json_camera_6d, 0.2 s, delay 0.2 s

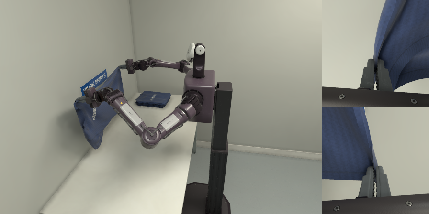R -335 -327 1842, -93 1 36, -17 -89 -42, 3. L -477 -41 1310, -92 12 37, 27 88 39, 4. Base. Camera 1909, -4 -88 -47
{"right": {"position": [-0.335, -0.327, 1.842], "rotation": [-0.311, 0.456, -0.834, -0.172, -0.890, -0.423], "gripper": 0.003}, "left": {"position": [-0.477, -0.041, 1.310], "rotation": [0.275, -0.459, 0.845, 0.271, 0.880, 0.390], "gripper": 0.004}, "base": [0.000, 0.000, 0.000]}

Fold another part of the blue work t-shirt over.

{"right": {"position": [-0.331, -0.303, 1.854], "rotation": [-0.310, 0.460, -0.832, -0.209, -0.887, -0.412], "gripper": 0.006}, "left": {"position": [-0.473, -0.016, 1.321], "rotation": [0.276, -0.458, 0.845, 0.289, 0.878, 0.382], "gripper": 0.000}, "base": [0.000, 0.000, 0.000]}
